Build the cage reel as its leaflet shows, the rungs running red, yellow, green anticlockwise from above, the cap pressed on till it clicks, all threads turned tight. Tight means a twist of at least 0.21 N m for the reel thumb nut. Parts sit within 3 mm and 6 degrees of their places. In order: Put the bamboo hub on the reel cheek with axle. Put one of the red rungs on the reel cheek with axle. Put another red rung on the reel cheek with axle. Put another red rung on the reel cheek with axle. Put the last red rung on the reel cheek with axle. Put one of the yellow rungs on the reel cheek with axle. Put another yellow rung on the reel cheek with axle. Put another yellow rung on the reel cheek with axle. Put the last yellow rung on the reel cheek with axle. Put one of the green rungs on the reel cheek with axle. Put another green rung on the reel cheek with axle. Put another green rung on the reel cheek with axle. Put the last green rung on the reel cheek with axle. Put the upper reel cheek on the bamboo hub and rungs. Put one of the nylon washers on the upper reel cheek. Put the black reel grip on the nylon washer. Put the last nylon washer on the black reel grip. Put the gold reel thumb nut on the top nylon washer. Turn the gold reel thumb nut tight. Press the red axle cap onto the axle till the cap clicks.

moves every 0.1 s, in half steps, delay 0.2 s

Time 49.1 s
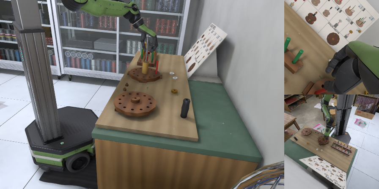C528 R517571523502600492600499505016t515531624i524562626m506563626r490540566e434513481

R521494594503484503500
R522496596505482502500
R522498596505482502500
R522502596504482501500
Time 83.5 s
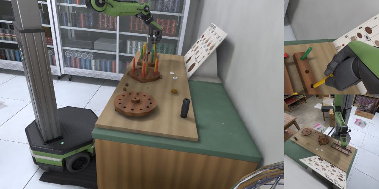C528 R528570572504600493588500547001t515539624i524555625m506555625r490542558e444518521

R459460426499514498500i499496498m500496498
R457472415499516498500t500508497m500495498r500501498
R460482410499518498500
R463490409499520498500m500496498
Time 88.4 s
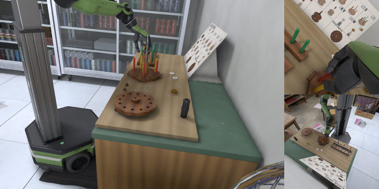C528 R507570519502600493600499509016t515531624i524563625m506562626r490541566e427510473

R508492601506486504500
R508498599505482502500
R508502601505478502500
R506508602504476501500
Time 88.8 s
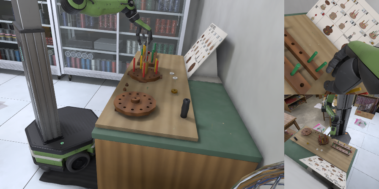C528 R509567540499600497598501518016t515531624i524563625m506562626r490541566e429518491

R506512602504476501500
R506520595504476499500
R506524587504476499500
R502528565501482497500
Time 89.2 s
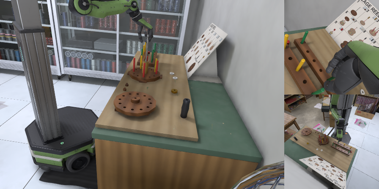C528 R511569562499600499594501535016t515531624i524563625m506563626r490541566e431521510

R500526540502488499500
R500518517
R499506504
R500500500500500500500
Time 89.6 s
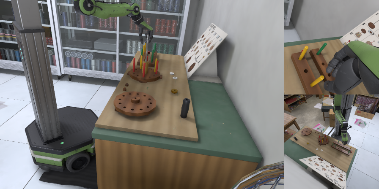C528 R512575574500600500589500546016t515531624i524563625m506563626r490541566e432521518

hold
R498502501
R496514501500498500500
R495524504
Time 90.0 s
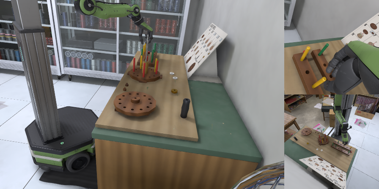C528 R512575574500600500589500546016t515531624i524563625m506563626r490541566e432521518

R496524506500498500500
R496520506500498500500
hold
R498504501
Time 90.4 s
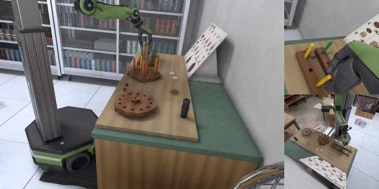C528 R511580575500600500588500547016t515531624i524563625m506563626r490541566e432521519

hold
Rt500504500i500496500m500495500
hold
Rt500504500i500495500m500494500
Rt500504500i500495500m500494500
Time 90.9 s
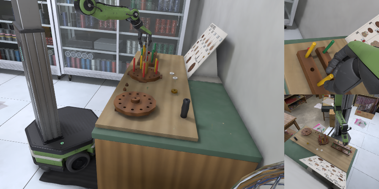C528 R511581575500600500588500547011t515534624i524560625m506559626r490541566e432521519

Ri500495500m500494500
Rt500504500i500495500m500494499
Rt499500500i500497500m500499499
Rt500505499i499498499m500499499
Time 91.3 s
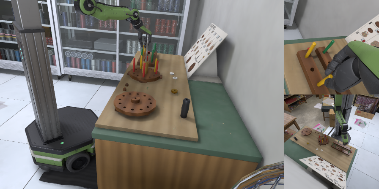C528 R511581575500600500588500547003t515536624i524556626m506553626r490541566e432521519

Rt501509497i499497498m500498498r500500497
hold
Rt501509497i499495498m500495498r500500497
Ri499493498r500500497
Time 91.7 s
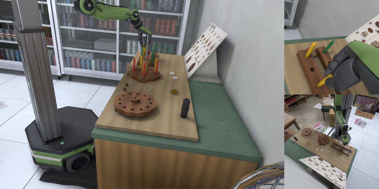C528 R511581575500600500588500547000t515539624i524556626m506552624r490541564e432521519

Rm500498500
Ri498493498r500500497
hold
R500490500t501505499i498494498m500501501r500501497
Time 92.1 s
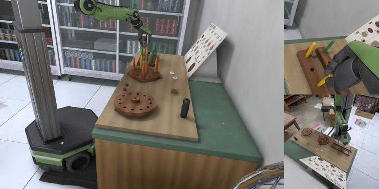C528 R511581575500600500588500547000t515539624i525555626m506550624r490541561e432521519

R500476500
R500464500
R500460500r500501500
R489458487500502500500
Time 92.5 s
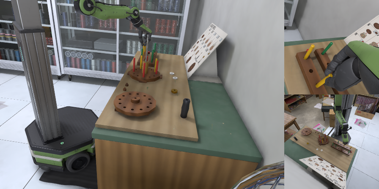C528 R511577575500600500588500547000t515538624i524556626m506550625r490542558e432521519

R472454468500506500500
R453456447501510502500
R443462429501512502500t502507498
R441472419500514500500t502508497i498493497r500500499
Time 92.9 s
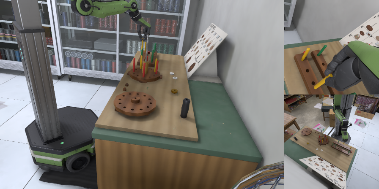C528 R507568571500600500590500545000t515539624i524556626m506550625r490542558e429522515

R446480413500514500500
R451486411500516500500i498492497r499501498
R455490408499518503500
R460494404498518501500i498493498
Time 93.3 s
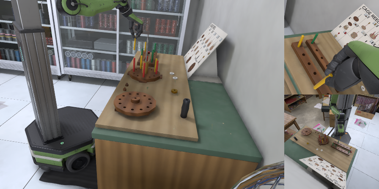C528 R494562551500600501594500534000t515539624i524556626m506550625r490543557e416520492

R467498401498516501500
R473502401498514501500t501506498
R482506400500514500500t501504498i499493497r500499501
R492510399501514502500
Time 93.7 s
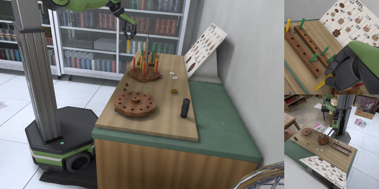C528 R486561530499600500598500522000t515539624i523556626m506550625r489543556e414508467

R500514398499512503500r501499502
R511516400497510503500t502506499
R525522404497508503500
R539528414498508501500
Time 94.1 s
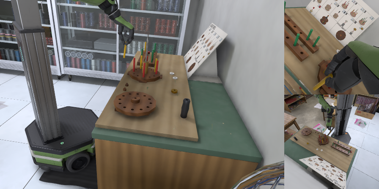C528 R485564508498600500599502513000t515538624i524555625m506550625r490542558e423487447

R553532428499504498500
R552532450500502494500
R542532474500500494500t502507498i498493498
R526526495501500496500t502508497r500500499
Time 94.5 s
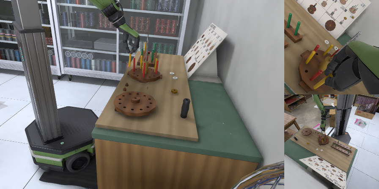C528 R494570492499600500599501510000t515539624i524555625m506551625r490542558e431479443

R511512502t502507498
Rt502505498
hold
R503500501500500500500r500500501
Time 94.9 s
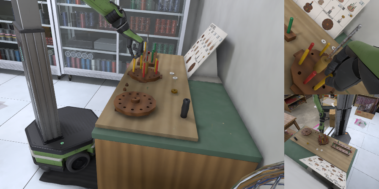C528 R498574491502600500599498510000t516539624i524556626m506551625r490542557e429484446

R503502501m500501500
R505508502499500498500
R506514504
R503518503
